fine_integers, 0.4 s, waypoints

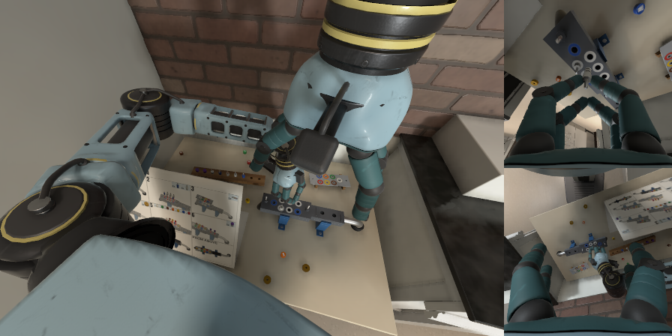R 264 41 1315, 0 0 -100, 0 100 0, 112, tips 19 -66 131, 19 66 131, -19 66 131, -19 -66 131. L 404 71 1004, -8 -26 -96, 95 -32 0, 7, tips 18 10 131, 19 -13 131, -19 -6 130, -19 6 130. Base. Camera 118 38 1496, 52 30 -80, 50 -86 0
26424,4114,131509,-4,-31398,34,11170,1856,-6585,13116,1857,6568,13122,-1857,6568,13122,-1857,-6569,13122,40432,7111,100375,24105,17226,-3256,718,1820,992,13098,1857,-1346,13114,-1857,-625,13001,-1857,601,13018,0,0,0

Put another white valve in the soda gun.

26436,4103,131495,-3,-31405,23,11170,1856,-6583,13116,1857,6567,13122,-1857,6567,13122,-1857,-6567,13122,38945,3992,100708,24322,16934,-3441,0,1825,362,12860,1857,-346,12759,-1857,-50,12731,-1857,24,12748,5,2,0
